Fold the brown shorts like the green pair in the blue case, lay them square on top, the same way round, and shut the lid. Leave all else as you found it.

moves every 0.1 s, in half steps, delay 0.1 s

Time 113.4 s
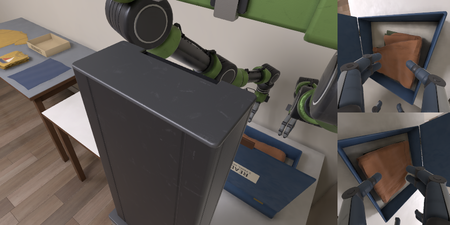C542 R636689422463580453437441449053t500464646i512534647m488534647e604602370 L602689449468586460553551567053t500536645i512466646m488465646e541603415

hold
hold
B500503500
B500509499
B500517498
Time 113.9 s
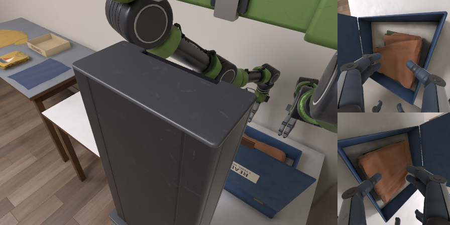C542 R636689422463580453437441449053t500464646i512534647m488534647e602602371 L601689449468586460553551567053t500536645i512466646m488465646e540603415

R492496500500500498500 B500524497
B500531497
B500537497
B500543496
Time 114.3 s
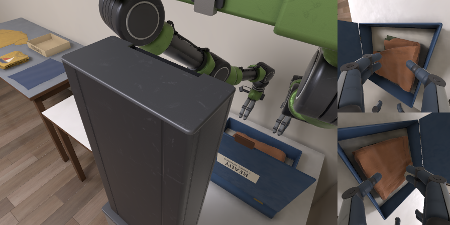C542 R628689428463580453436441450053t500464646i512534647m488534647e593603377 L594689455468586460554551567053t500536645i512466646m488465646e531603423

B501548495
B501553494
R497496496 B501557494
B500561494
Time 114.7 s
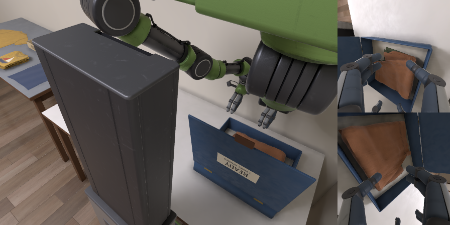C542 R613689439462580454435441451053t500464646i512534647m488534647e577603390 L580689467467586460555551566053t500536645i512466646m488465646e516603436

B500564493
B501567493
B501570493
B501572493
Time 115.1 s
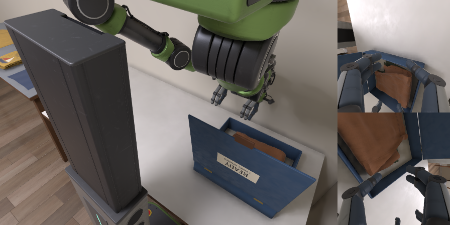C542 R591689457462580454434442452053t500464646i512534647m488534647e556603406 L558689485467586461556551565053t500536645i512466646m488465646e496603454

B501572492
B501572493
B500571493
B500570493
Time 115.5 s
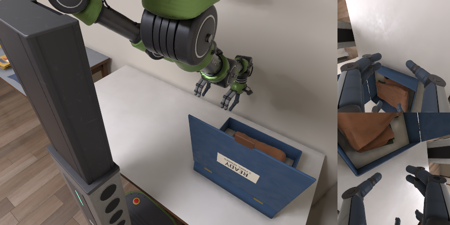C542 R573689473461580455433441454053t500464646i512534647m488534647e534603424 L541689501466586462557551564053t500536645i512466646m488465646e475603473

B501568493
B501565493
B501562493
B500558494
